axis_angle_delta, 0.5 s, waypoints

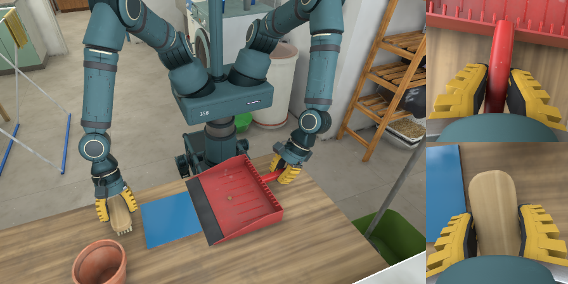R 516 -476 875, 37 2 -93, 8 -100 1, 47. L 548 2 863, 0 -44 -90, -100 -1 0, 19. Camera 1017 -360 1466, -73 24 -64, 34 94 -4

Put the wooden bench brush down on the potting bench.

right position: 0.0 -1.7 -2.0; rotation: 0.85 0.19 0.48 0.3; gripper: 3.7
left position: 0.0 0.0 -0.1; rotation: 0.88 0.33 0.34 0.1; gripper: 0.7
